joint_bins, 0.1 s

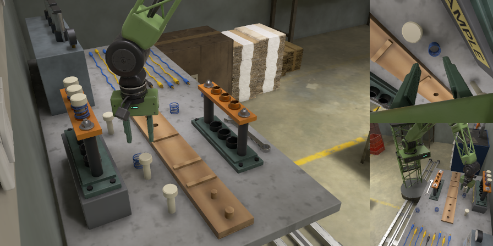R joints -15 46 99 0 35 83, 866 211 77, 0 -1 -100, 93 37 0, 46. Torso joints 688. Base. Camera 467 866 600, 32 -78 -53, -93 -36 -4

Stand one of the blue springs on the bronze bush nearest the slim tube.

127 131 128 128 125 125 112 128 128 128 128
